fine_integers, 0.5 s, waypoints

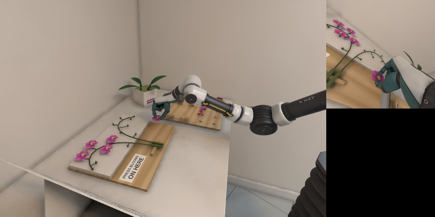R 618 -484 899, 20 -7 -98, 92 -33 21, 4, tips 16 33 124, 16 60 126, 7 44 69, -10 41 61, -21 40 55. Base. Camera 610 269 1333, -2 -89 -46, -100 1 2
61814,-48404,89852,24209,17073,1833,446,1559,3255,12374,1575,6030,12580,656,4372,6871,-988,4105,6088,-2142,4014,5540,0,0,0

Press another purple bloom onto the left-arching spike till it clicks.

61653,-48438,89867,24195,17056,1884,0,1516,3545,12351,1612,5520,12380,646,4365,6949,-999,4124,6130,-2106,4014,5540,4723,3087,1635
